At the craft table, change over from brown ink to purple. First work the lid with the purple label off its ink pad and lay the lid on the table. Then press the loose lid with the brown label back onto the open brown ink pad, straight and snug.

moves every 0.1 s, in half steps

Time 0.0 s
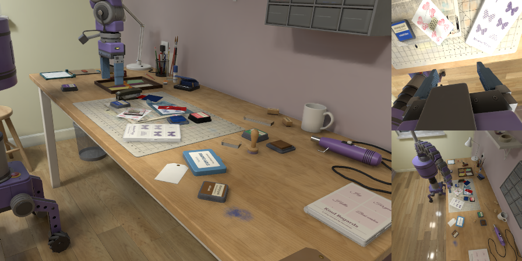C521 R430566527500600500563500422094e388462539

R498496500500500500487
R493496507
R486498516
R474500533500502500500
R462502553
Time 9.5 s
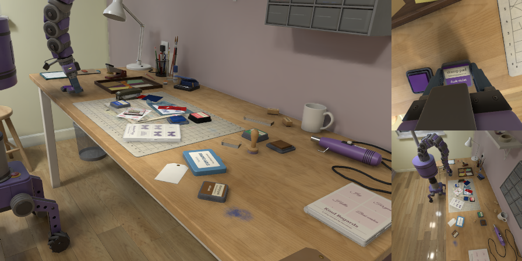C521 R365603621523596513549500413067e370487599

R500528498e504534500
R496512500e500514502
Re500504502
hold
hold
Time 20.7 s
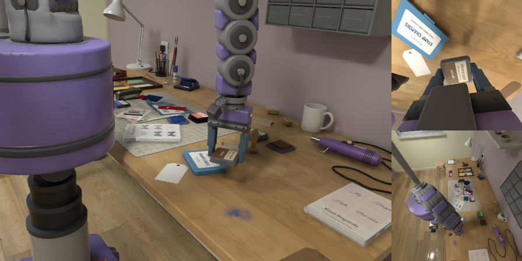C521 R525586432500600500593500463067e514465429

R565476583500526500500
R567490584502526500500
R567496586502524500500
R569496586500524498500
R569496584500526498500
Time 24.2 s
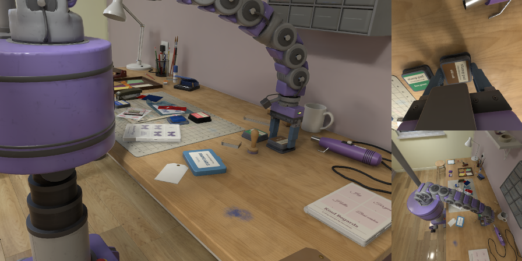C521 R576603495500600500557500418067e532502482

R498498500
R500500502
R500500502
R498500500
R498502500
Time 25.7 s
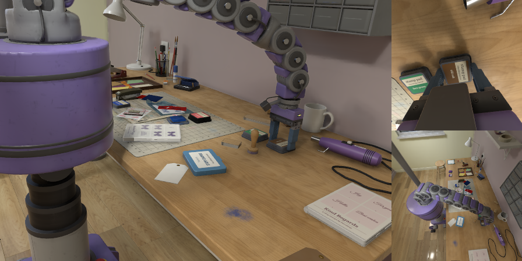C521 R576605496500600500557500418067e532506482

R498524500
R498516500
R498508500
R498500500
R498494500
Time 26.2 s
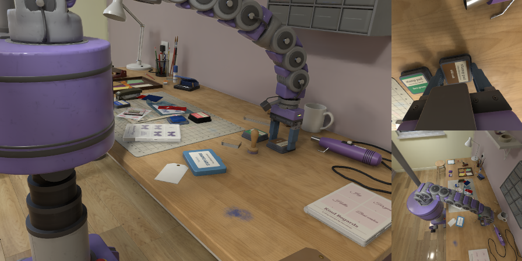C521 R576605496500600500557500418067e532505482

R498488498
R498486498
hold
hold
hold
hold
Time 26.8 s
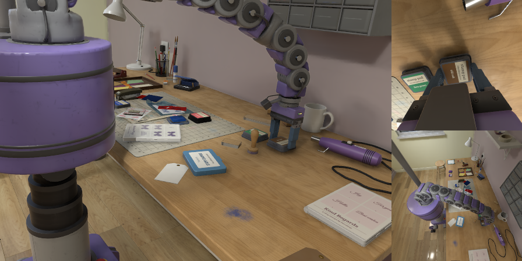C521 R576604495500600500557500418067e532503482

R496498500
R498502500
R498504500
R498502500500500500514
hold
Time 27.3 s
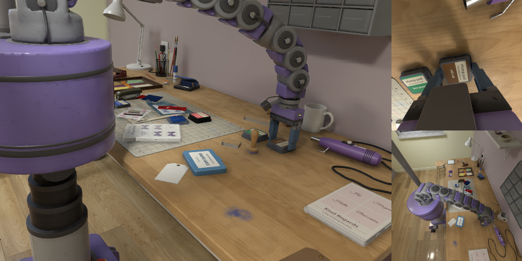C521 R576605495499600500557500418076e532504482

hold
hold
R498496500
R498488500
R498474500
R496454500
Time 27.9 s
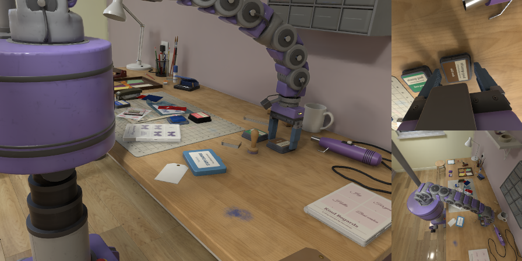C521 R576603495499600500557500418081e532502482

R494436499
R489424495
R487418494
R483434492
R487450494500500500500
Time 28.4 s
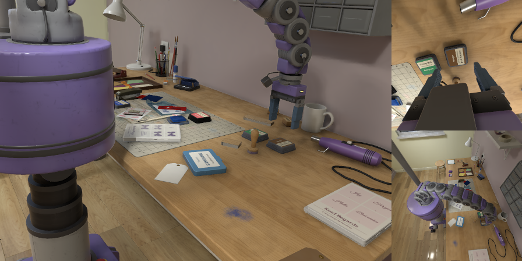C521 R574585494500600500558500418081e530482481

R489474495
R496484499
R498490500
hold
hold
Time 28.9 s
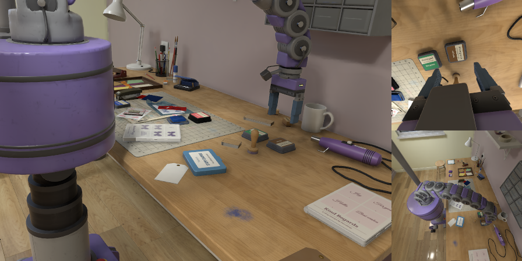C521 R573581493500600500557500418081e530478481

hold
hold
hold
hold
hold
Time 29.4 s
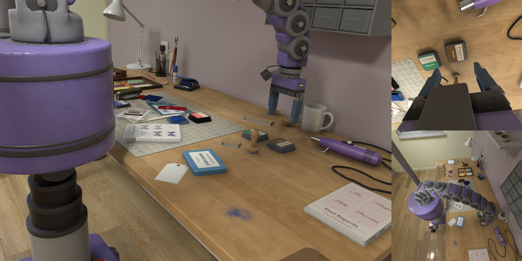C521 R573581493500600500557500418081e530478481

hold
hold
hold
hold
hold
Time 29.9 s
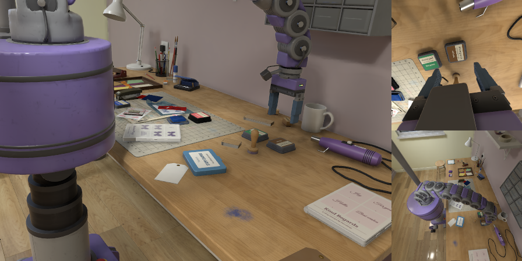C521 R573581493500600500557500418081e530478481

done
